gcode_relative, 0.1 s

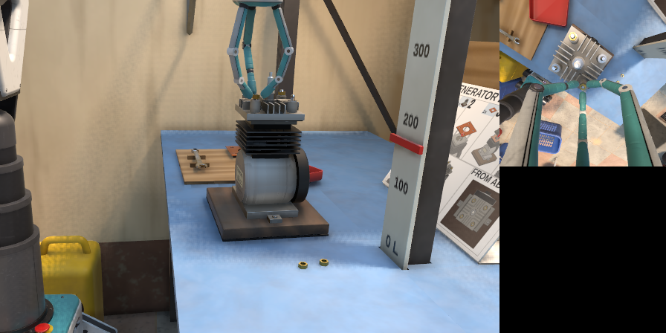R 555 -235 1017, 4 5 -100, 17 -98 -5, 19, tips 0 -16 200, 13 8 199, -14 8 199. Camera 443 -1052 1121, 13 95 -29, 99 -12 5

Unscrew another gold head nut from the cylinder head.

G91 G1 X0.0 Y0.4 Z0.4 A0.4 B0.5 C-12.7 S18.6
